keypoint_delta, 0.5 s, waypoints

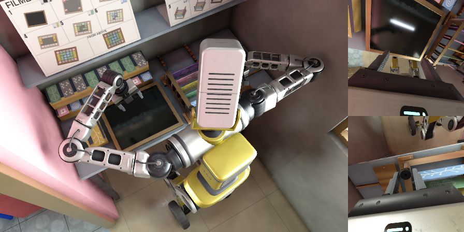R 284 1114 739, 3 100 -6, -86 0 -51, 35. L -199 1001 589, 19 98 10, 81 -21 55, 85. Base. Camera 2049, -1 89 46, 100 1 0

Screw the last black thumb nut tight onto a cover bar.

R501500499447503528550497475 L500500500 B500500500
